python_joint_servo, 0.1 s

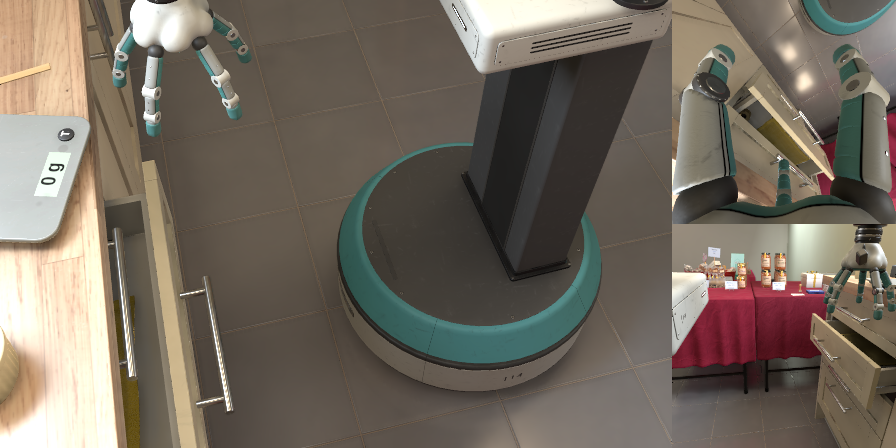R joints -14 22 108 0 49 -76, 550 119 297, 0 0 -100, 0 100 0, 158, tips 0 -90 147, 85 -28 147, 53 73 147, -53 73 147, -85 -28 147. Torso joints 681. Camera 546 929 1044, -14 -57 -81, -97 26 -2
arm.servo_j([-0.237, 0.392, 1.889, -0.001, 0.860, -1.334])
arm.gripper.move(0.158)
arm.move_thumb(0.000, -0.090, 0.147)
arm.move_index(0.085, -0.028, 0.147)
arm.move_middle(0.053, 0.073, 0.147)
arm.move_ring(-0.053, 0.073, 0.147)
arm.move_little(-0.085, -0.028, 0.147)
torso.move(0.681)

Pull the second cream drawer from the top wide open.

arm.servo_j([-0.241, 0.392, 1.904, 0.013, 0.833, -1.313])
arm.gripper.move(0.152)
arm.move_thumb(0.000, -0.083, 0.147)
arm.move_index(0.078, -0.026, 0.147)
arm.move_middle(0.049, 0.067, 0.147)
arm.move_ring(-0.049, 0.067, 0.147)
arm.move_little(-0.078, -0.026, 0.147)
